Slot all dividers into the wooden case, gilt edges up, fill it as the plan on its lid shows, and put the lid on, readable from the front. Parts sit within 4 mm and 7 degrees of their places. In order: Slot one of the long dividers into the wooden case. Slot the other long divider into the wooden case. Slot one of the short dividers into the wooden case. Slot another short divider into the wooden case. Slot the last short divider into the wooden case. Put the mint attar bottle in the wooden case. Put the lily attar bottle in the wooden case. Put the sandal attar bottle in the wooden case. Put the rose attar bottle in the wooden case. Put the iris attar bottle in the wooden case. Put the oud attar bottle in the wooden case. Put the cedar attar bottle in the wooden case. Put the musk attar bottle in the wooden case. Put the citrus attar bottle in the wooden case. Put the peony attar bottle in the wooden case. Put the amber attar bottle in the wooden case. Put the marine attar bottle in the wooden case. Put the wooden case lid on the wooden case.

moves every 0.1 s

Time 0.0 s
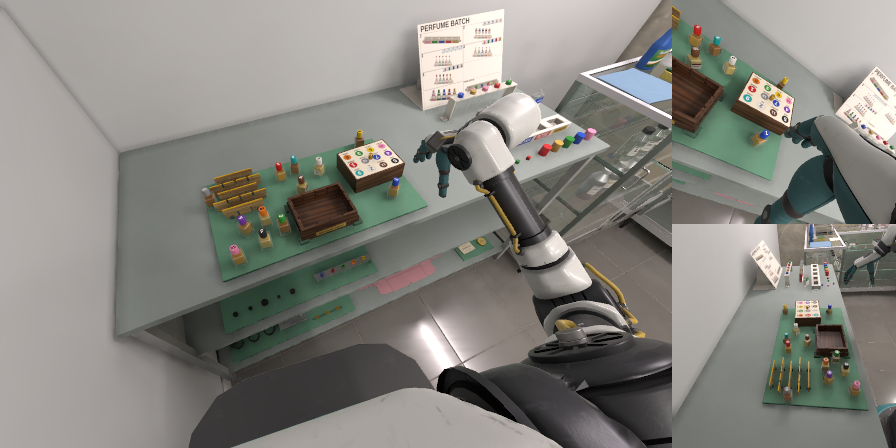C554 R556613369500600500473500596096t515488623i521606624m504606625r487607622l472604602e593607284

R499498499
hold
Ri501500500r500489501l500498501
R498499500i502500500m501500500r500458494l502476507
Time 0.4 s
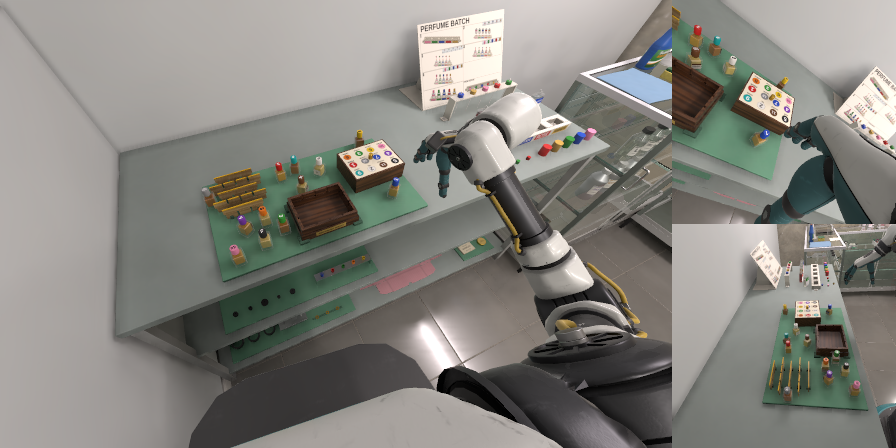C554 R556613369500600500473500596096t515488623i522605624m504606625r487598622l472602604e593607284

Ri502500500m502500500r502437467l506446496
Rm502500500r503451448l507440468
Rl505463455
Rl501490466
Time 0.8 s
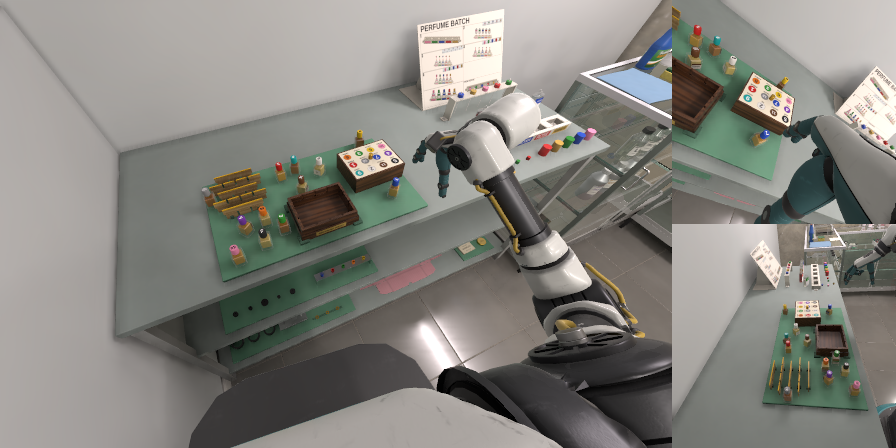C554 R556614369500600500473500596096t515488623i523606624m506606625r490540572l479537570e593607284

Rl500500486
Rr500500498l500502495
Rr500501496l500501497 B500500505
B500500516
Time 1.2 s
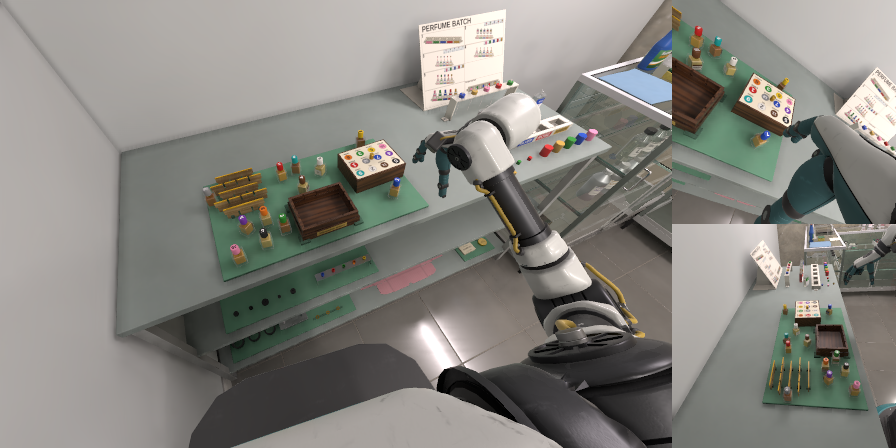C553 R556613369500600500473500596096t515488623i523606624m506606625r490540568l478539560e593607284

Rr500500498 B500499532
Rr500500499 B501499547
B501498559
B501498568
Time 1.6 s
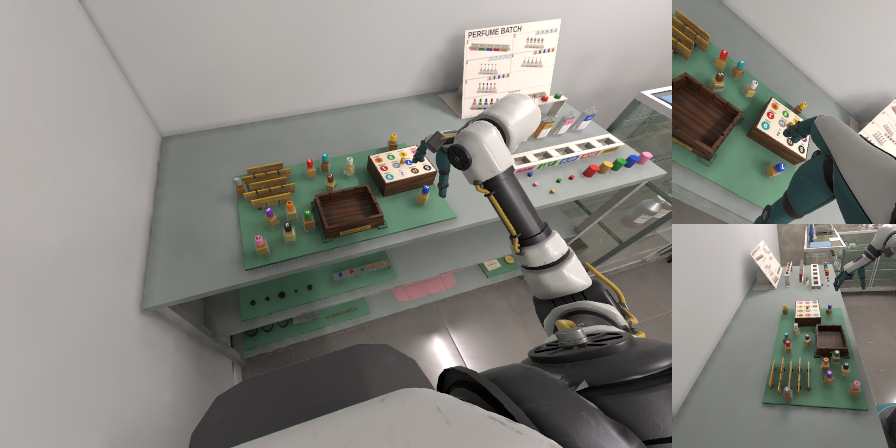C553 R556613369500600500473500596096t515488623i523606624m506606625r490540566l478539560e594607282

B501498570
B501499571
B501499565
B500499557
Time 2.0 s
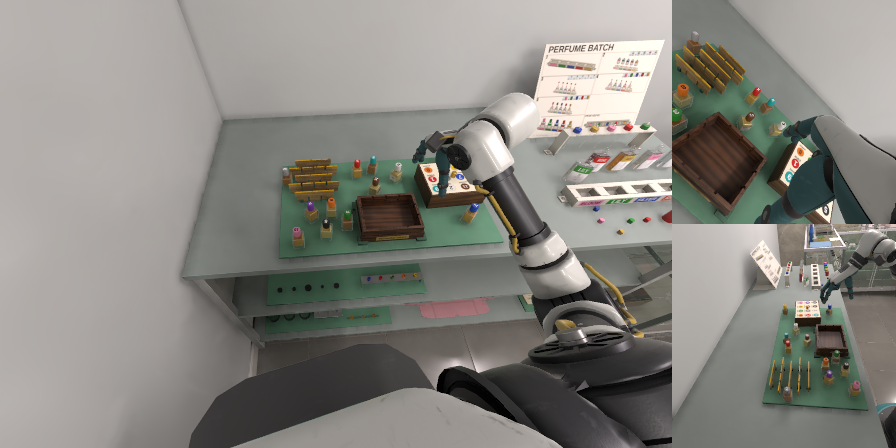C554 R556614369500600500473500596096t515488623i523606624m506606625r490540566l478539560e594607282

B500498545
B500499530
B500500513
hold
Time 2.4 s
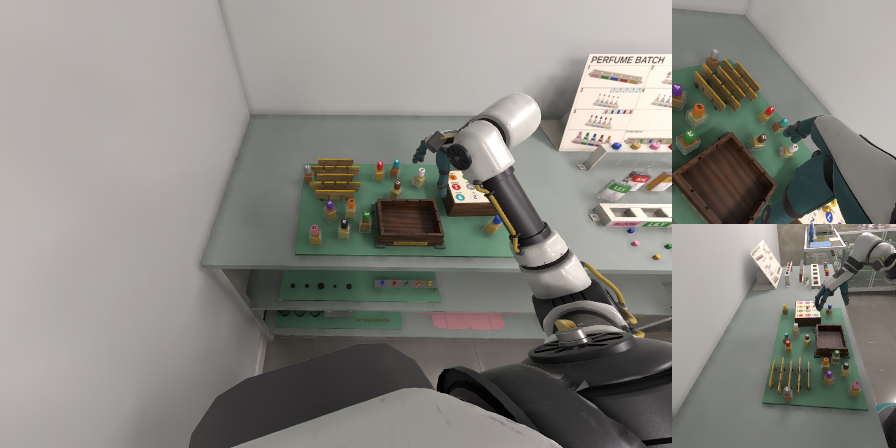C554 R556614369500600500473500596096t515488623i523606624m506606625r490540566l478539560e593607284

hold
hold
hold
hold
R493505504500501500500t500510501i500486501m500489500
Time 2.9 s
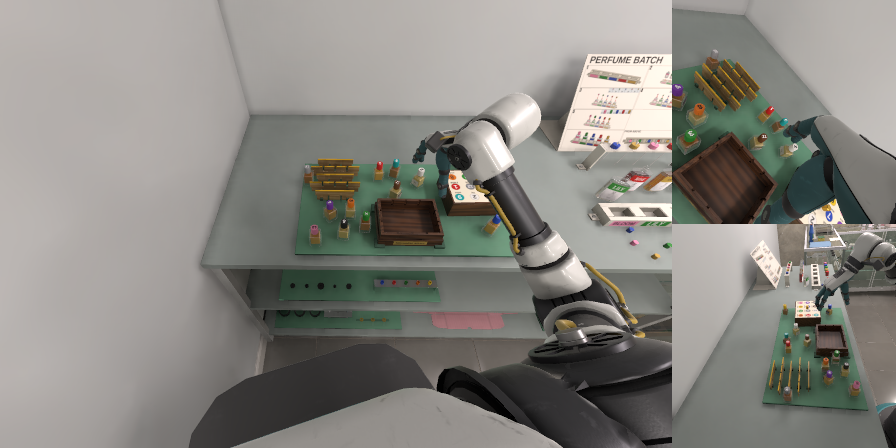C554 R556613369500600500473500596096t515488623i523606624m506606625r490540566l478539560e593607284

R487511507500503500500t500512501i500485501m500488500
R480514511500504500500t500514501i501488500m500488500
R478511513500504499500t500512500i501489500m500488500
R476510514500504499500t500512500i500488500m500488500
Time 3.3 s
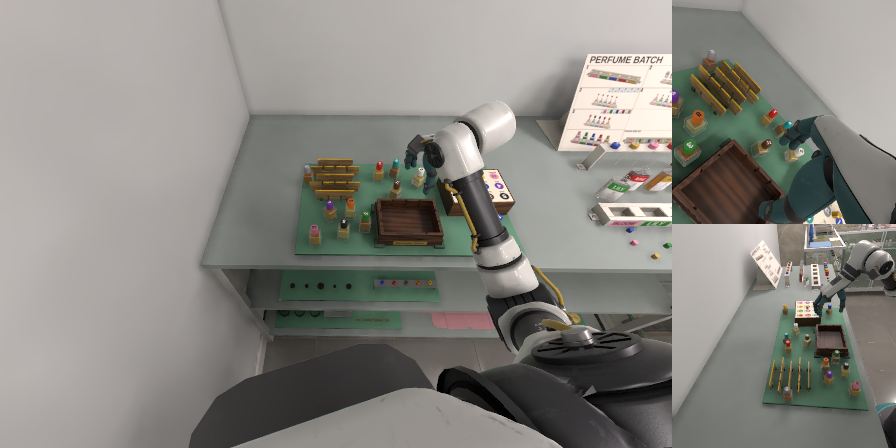C554 R550618373499600500477500597070t515504625i524588625m506591625r490540566l478539560e575617288

R477510513500504500500t500512500i500488500m500488500
R477509513500504500500t500511500i500488500m500488500
R477508513500503500500t500510500i500488500m500488500
R477508513501503499500t500509500i500488500m500488500
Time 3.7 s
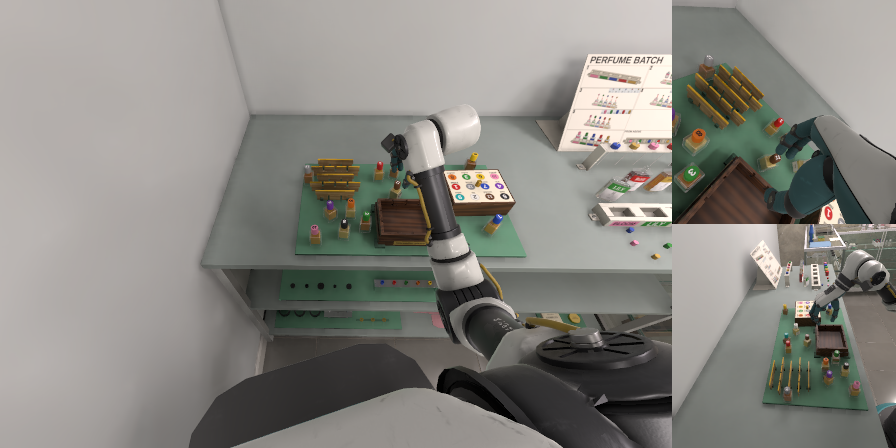C554 R542623379499600499482501598040t515518625i524571626m506575625r490540566l478539560e557621292

R477508514501504499500t500510500i500489500m500488500
R476507514501504500500t500510500i500494500m500492500
R476507513500504500500t500510500i500496500m500494500
R476507513500504500500t500504500
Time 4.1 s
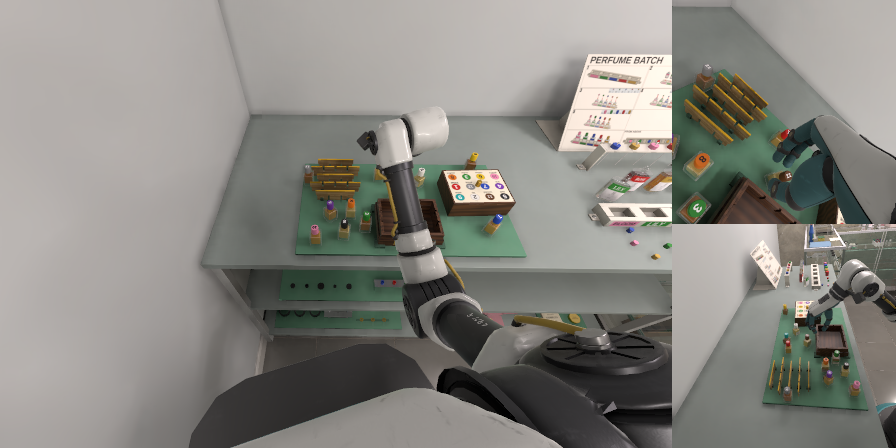C554 R533626384499600500487500599017t515530625i524561626m506563626r490540566l478539560e543621294

R477507513500504499500
R476507514501503500500t500502500
R477507513501503500500
R477508513501504500500
